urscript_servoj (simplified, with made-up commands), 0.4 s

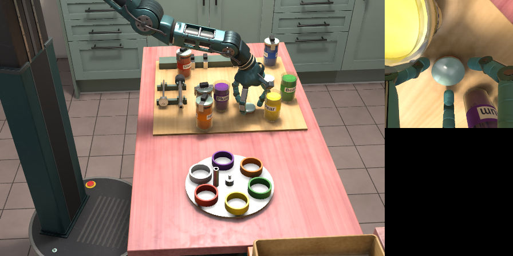R joints -5 39 41 15 -43 157, 639 67 36, -1 0 -100, -93 -35 1, 66, tips 0 -41 153, 36 21 152, -36 21 152. Torso joints 812. Base. Camera 757 -1255 962, -18 77 -61, 98 22 -2
servoj([-0.0872, 0.6881, 0.7139, 0.2569, -0.7459, 2.7355])
rq_move(141)
set_thumb([0.000, -0.041, 0.153])
set_index([0.036, 0.021, 0.152])
set_middle([-0.036, 0.021, 0.152])
set_torso([0.812])
set_base([0.000, 0.000, 0.0000])

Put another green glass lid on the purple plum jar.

servoj([-0.0871, 0.7167, 0.6100, 0.2813, -0.6703, 2.7031])
rq_move(140)
set_index([0.036, 0.020, 0.152])
set_middle([-0.036, 0.020, 0.152])
set_base([0.000, 0.000, -0.0001])
